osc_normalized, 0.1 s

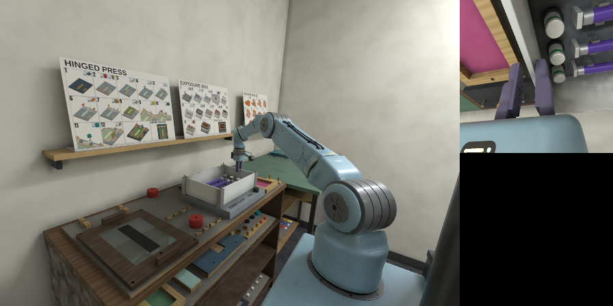R 627 -407 923, -1 0 -100, 1 100 0, 16. Base. Camera 61 528 1254, 54 -81 -21, -82 -57 6

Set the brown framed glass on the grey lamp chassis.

[-0.001, -0.002, -0.002, 0.000, 0.000, 0.000, 0.45, 0.000, 0.000, 0.000]
